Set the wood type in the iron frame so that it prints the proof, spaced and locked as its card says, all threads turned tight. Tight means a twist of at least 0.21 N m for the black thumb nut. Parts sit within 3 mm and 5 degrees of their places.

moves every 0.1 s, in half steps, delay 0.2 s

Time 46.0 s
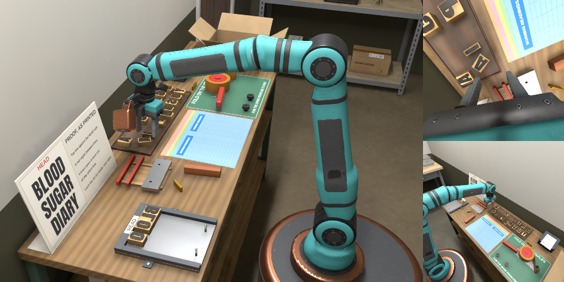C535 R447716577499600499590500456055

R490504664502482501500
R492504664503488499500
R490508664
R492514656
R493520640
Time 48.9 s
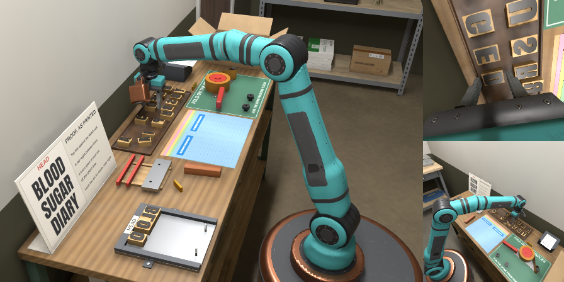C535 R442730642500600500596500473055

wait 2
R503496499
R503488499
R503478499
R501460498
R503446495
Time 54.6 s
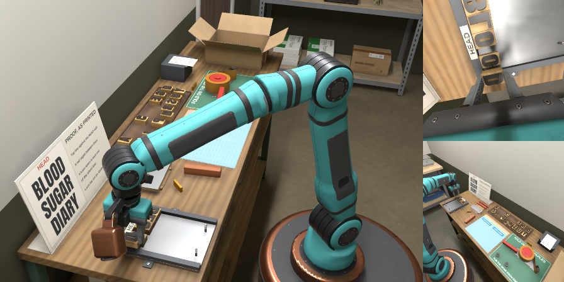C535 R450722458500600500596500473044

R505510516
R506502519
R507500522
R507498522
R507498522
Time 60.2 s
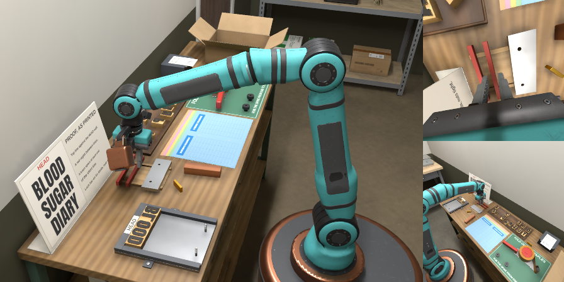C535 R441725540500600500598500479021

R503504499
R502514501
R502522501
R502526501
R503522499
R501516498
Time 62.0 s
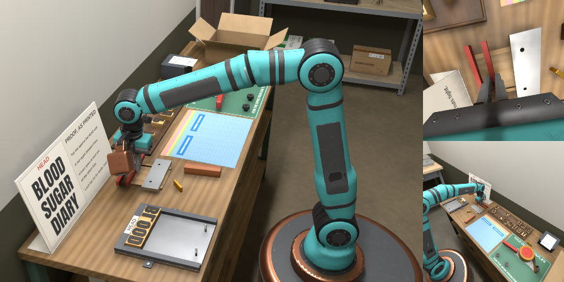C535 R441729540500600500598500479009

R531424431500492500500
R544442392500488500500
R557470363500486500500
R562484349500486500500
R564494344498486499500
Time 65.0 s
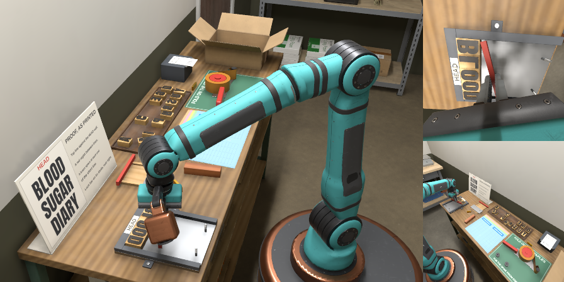C535 R468725474500600500600500503009

R495516504500520500500
R491510504500534500500
R488504505500544500500
R490502506500544500500
R493500505500532500500
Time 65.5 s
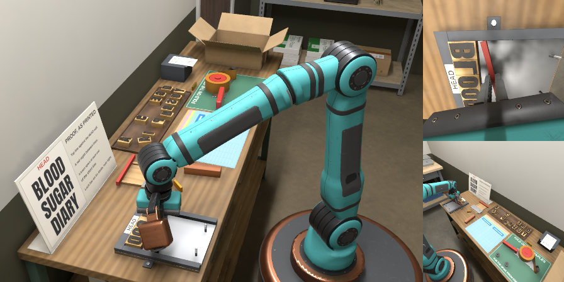C535 R467730474500600500599500487009

hold
hold
hold
R503498504500500500510
R503500504500500500507
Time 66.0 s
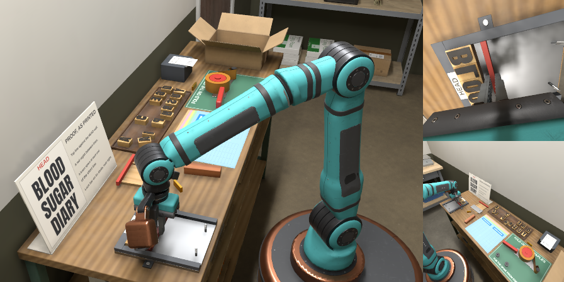C535 R466731474500600500596500473009

hold
R502498501
hold
R502492501
R502484501
R502468501
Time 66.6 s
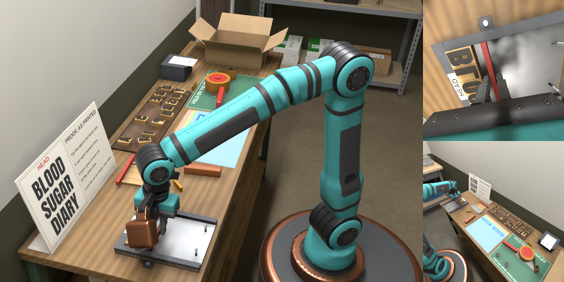C535 R466731474500600500596500473016

R502454501500504500539
R504456502500522500500
R506466501500546500500
R502482501501576503500
R505494503502600501500
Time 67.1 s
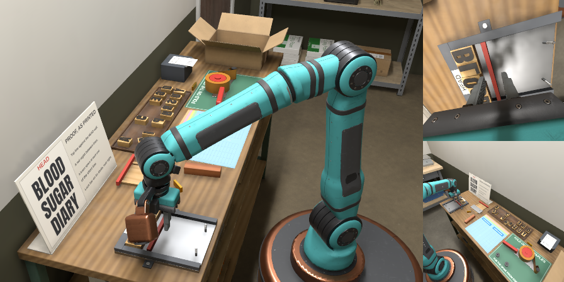C535 R467725474501600500596499471046

R511496505502616501500
R513498505500622500500
R514496498500622500500
R515496497502618501500
R513500497502606501500
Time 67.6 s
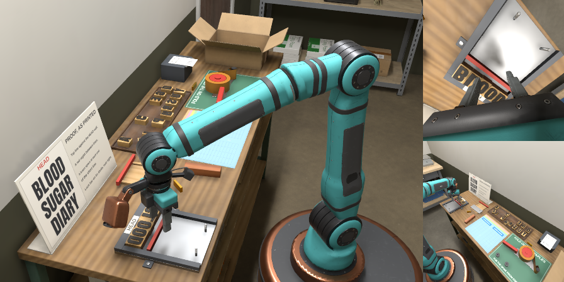C535 R468723474500600500555500416055

R510502498502590501500
R508506497500566500500
R507508499500544500500
R504512500
R504514502
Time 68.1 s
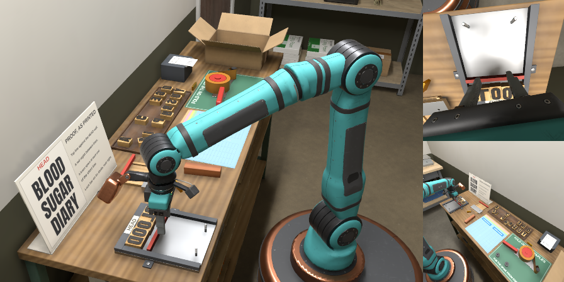C535 R470723473500600500483500401055

R502522501
R502530501500500500500
R502532501
R499528502
R491516504
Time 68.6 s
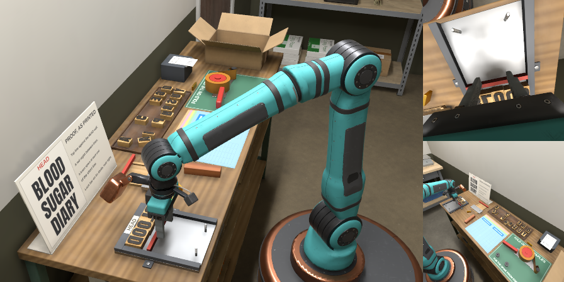C535 R471727473500600500474500404055

R483506507
R475500510
R475498510
R480498508
R487496504
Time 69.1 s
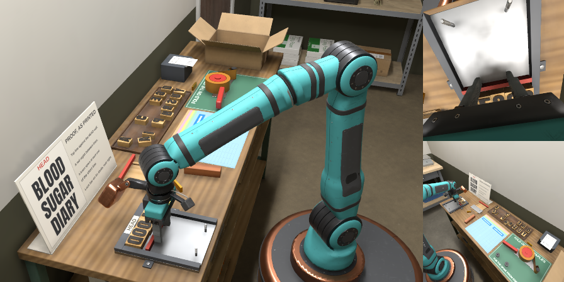C535 R468731474500600500474500404055

hold
hold
hold
R504498502
R507496499
R512490499
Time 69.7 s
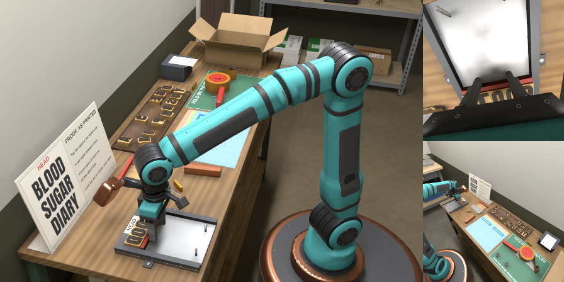C535 R465731474501600500473500404055

R512480499
R509470500
R505460503
R503450524500494500500
R502444553500486500500
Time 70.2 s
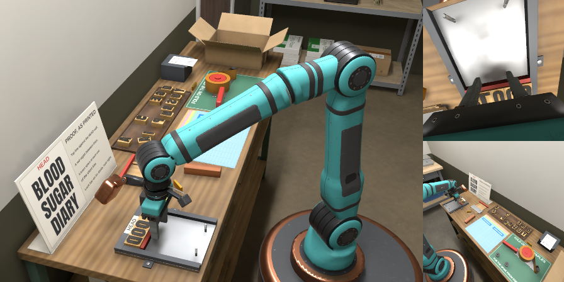C535 R467728474500600500474500404055

R500448597500476500500
R499458630500466500500
R497472654500462500500
R499480664500458500500
R498488665500458500500
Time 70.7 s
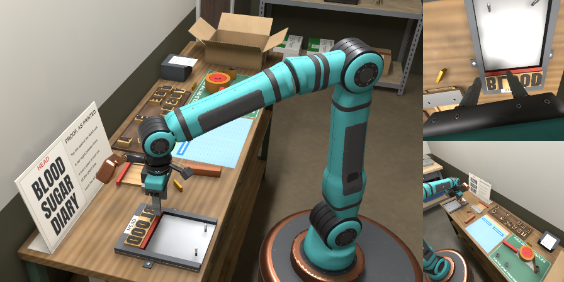C535 R466718490500600500488500401055

R500492666502458501500
R498494665502458501500
R498496665502458501500
R497496667502458501500
R497498667502458501500
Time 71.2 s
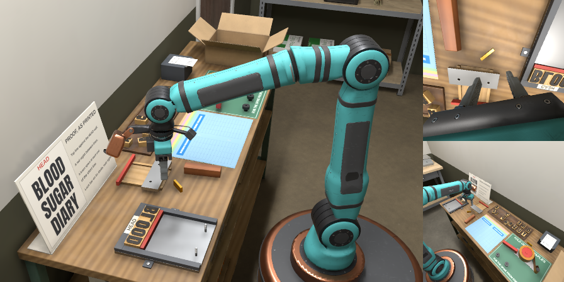C535 R466716525500600499519499402055

R498498665502458501500
R498500665503458499500
R498500665503458499500
R498498665503458499500
R498500665502458501500
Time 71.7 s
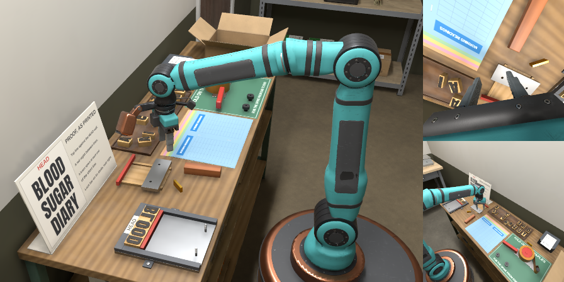C535 R465716560500600499548499412055

R498500665502458501500
R498500665502458501500
R498502665503458499500
R498502665503458499500
R498504665503458499500
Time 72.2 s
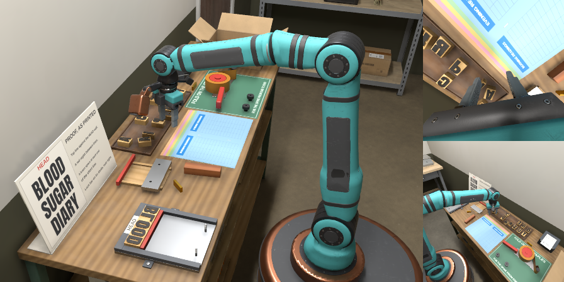C535 R464716595499600499573500431055

R498506665503458499500
R497510663503458499500
R497516654503460499500
R498522640503464499500
R500528610502472501500
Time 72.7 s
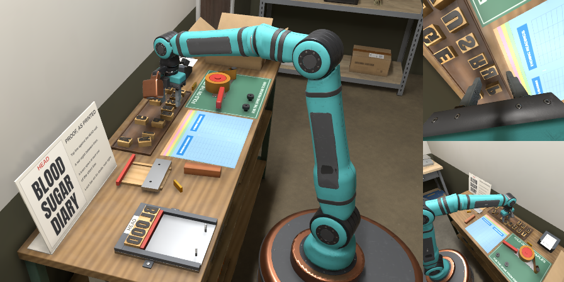C535 R463718630500600499590500457055

R500532579502480501500
R499526542
R500516518
R500506504
hold
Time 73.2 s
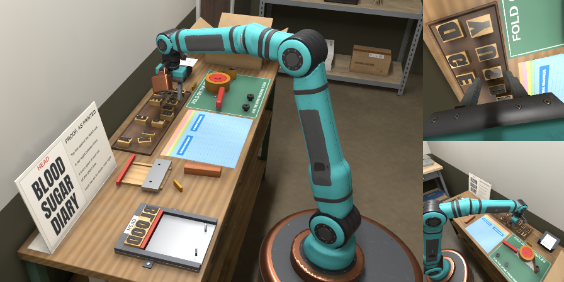C535 R462724649500600500596500473055

hold
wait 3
R502498496
R503496495
hold
R502496496
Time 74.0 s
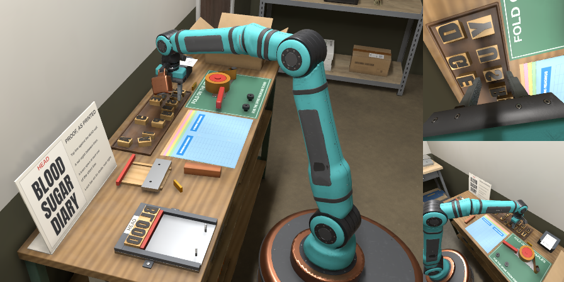C535 R462725650500600500596500473055

hold
hold
R501504498
R502512496
R502520496
R503522499
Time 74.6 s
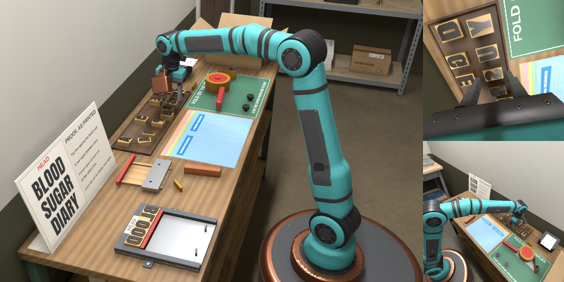C535 R462725649500600500596500473055

R503518499
R503512499
R501506498
R501502498500500500478
hold
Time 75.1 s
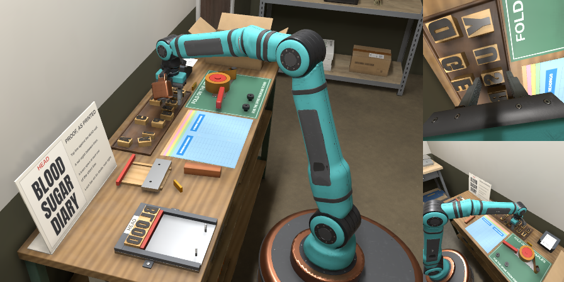C535 R462729649500600500596500473055

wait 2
R503496499
R503488499
R503478499
R501460498
R503446495
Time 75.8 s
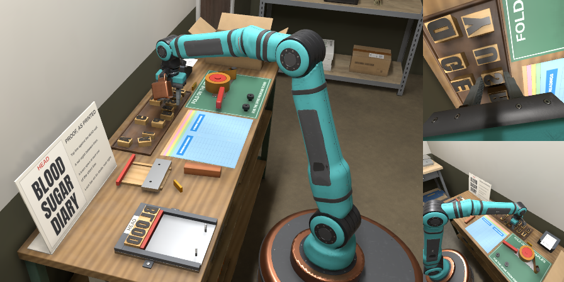C535 R462729649500600500596500473044

R503434472
R507428443
R509438399
R512452367
R515470344
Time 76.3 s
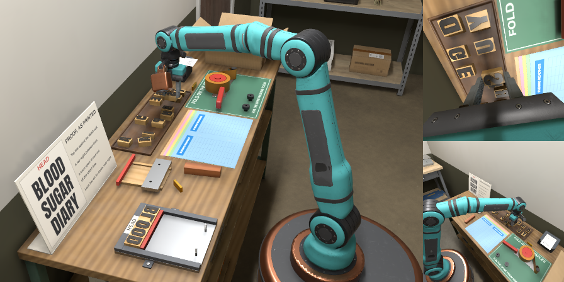C535 R462718644500600500596500473044

R515480335
R516488333
R515492335
R515494335
R515494335
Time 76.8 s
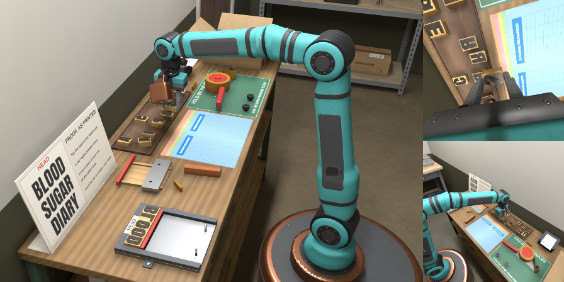C535 R465713611500600501596500473044

R514494332498498499500
R514496332
R514498332
R514498332
R514496332
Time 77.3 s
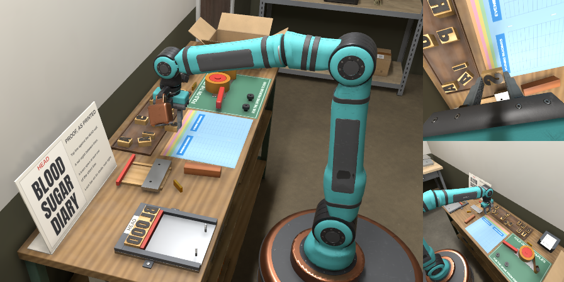C535 R469712573500600501596500473044

R514498332
R514500332
R514502332
R513502334
R513502334
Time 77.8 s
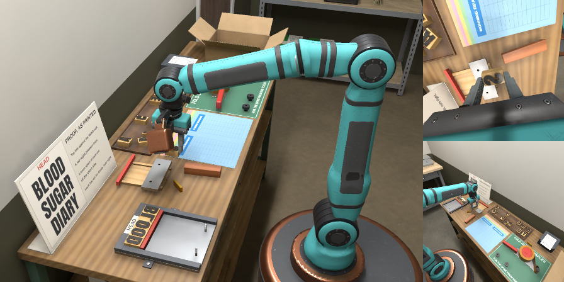C535 R471712541500600501596500473044

R515504335
R515508335
R513514343
R511522355
R508530387
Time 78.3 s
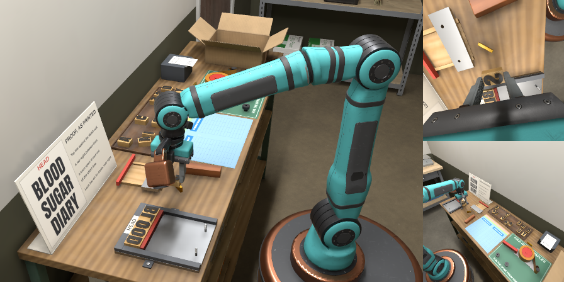C535 R474713506500600501596500473044

R507534420
R504528457
R503518481
hold
hold
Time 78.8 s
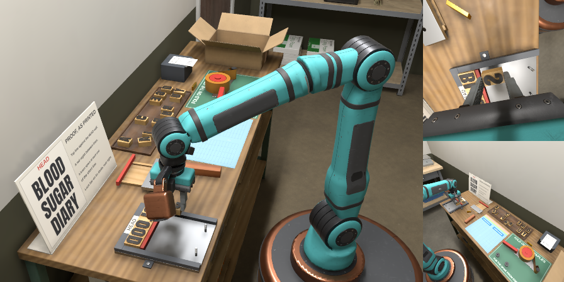C535 R476720487501600501596500473044

R502500501
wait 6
R501498503
hold
hold
R502502501
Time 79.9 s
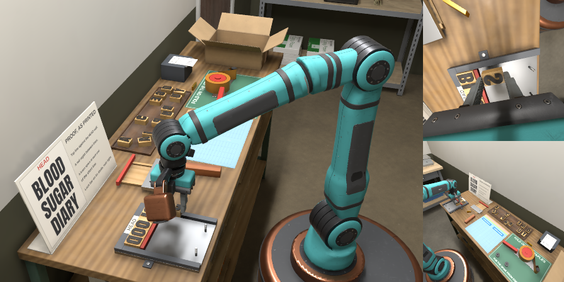C535 R476721486500600500596500474044

R503508499
R503520499
R503530499
R502534501
R502532501
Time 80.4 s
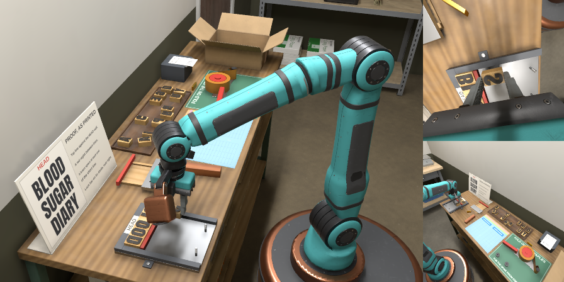C535 R476723486500600500596500473044

R501520503
R504512506
hold
hold
hold
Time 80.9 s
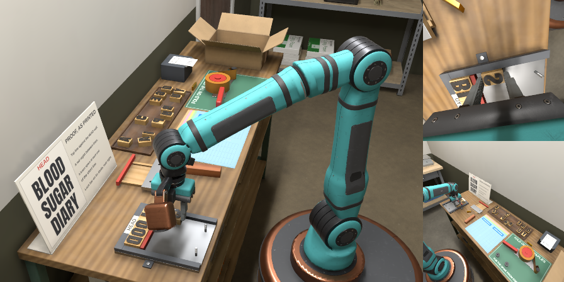C535 R476728487500600500596500473044

R502500505502500501510
R502500505502500501504
hold
R502498501
hold
